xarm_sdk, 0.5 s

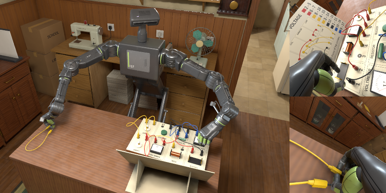R 564 -440 776, 0 -1 -100, -20 -98 1, 3, tips 17 32 107, 18 58 108, 7 43 74, -10 40 66, -21 39 59. L 503 517 913, -3 -1 -100, -69 72 1, 12, tips 15 -28 124, 15 -66 125, 7 -44 74, -10 -41 66, -22 -39 59. Base. Camera 1437 488 1827, -78 -25 -58, -32 95 1
right.set_servo_cartesian([563.9, -440.2, 776.3, 179.3, -0.1, -11.8])
right.set_gripper_position(29)
right.move_thumb(17.4, 32.3, 106.7)
right.move_index(18.4, 57.6, 108.1)
right.move_middle(6.7, 43.5, 73.5)
right.move_ring(-9.8, 40.0, 65.8)
right.move_little(-21.4, 39.3, 59.4)
left.set_servo_cartesian([503.0, 517.0, 913.0, 179.4, -1.4, -136.4])
left.set_gripper_position(106)
left.move_thumb(14.9, -27.9, 124.2)
left.move_index(15.0, -66.1, 125.0)
left.move_middle(6.6, -43.6, 74.2)
left.move_ring(-10.2, -40.7, 65.9)
left.move_little(-21.5, -38.9, 59.4)
base.move(0.0, 0.0, 0.0)

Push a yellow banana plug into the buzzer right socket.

right.set_servo_cartesian([564.4, -439.6, 791.9, 179.3, 0.0, -11.8])
right.set_gripper_position(0)
right.move_thumb(18.6, 44.7, 100.4)
right.move_index(20.6, 45.1, 101.1)
right.move_middle(6.8, 43.6, 67.4)
right.move_ring(-9.8, 40.4, 60.6)
right.move_little(-20.2, 40.4, 54.8)
left.set_servo_cartesian([503.1, 517.0, 913.9, 179.4, -1.6, -136.5])
left.set_gripper_position(102)
left.move_thumb(15.2, -27.7, 124.2)
left.move_index(14.9, -66.3, 125.0)
left.move_middle(6.5, -43.8, 74.3)
left.move_ring(-10.2, -40.8, 65.7)
left.move_little(-20.9, -39.1, 59.2)
base.move(0.1, 0.0, 0.0)
